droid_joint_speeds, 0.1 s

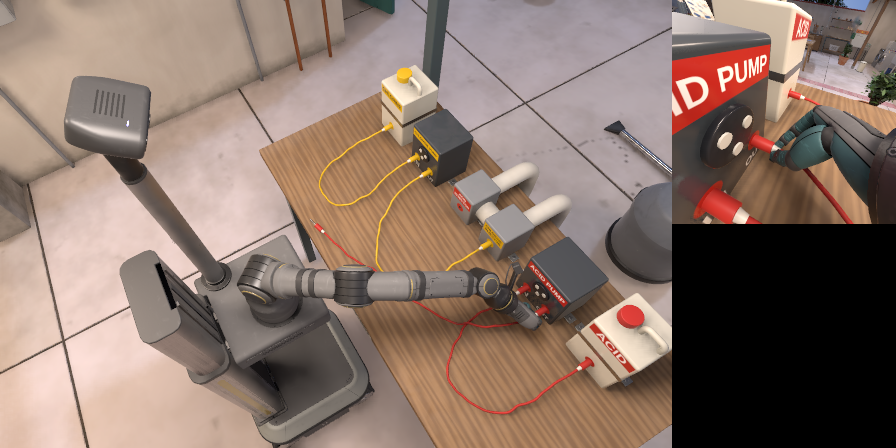R joints 49 62 33 60 99 -34 -62, 625 -387 913, 57 0 -82, 0 -100 -1, 0, tips 12 29 104, 14 46 106, 6 37 55. Torso joints 538. Base. Camera 91 -540 2106, 17 48 -86, 87 -48 -10

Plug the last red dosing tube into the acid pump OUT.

[0.00, 0.00, 0.00, 0.00, 0.00, 0.00, 0.00, 0.73, 0.003, -0.021, -0.002, 0.000, 0.033, -0.002, 0.000, 0.000, 0.000, 0.000, 0.000, 0.000, 0.00]
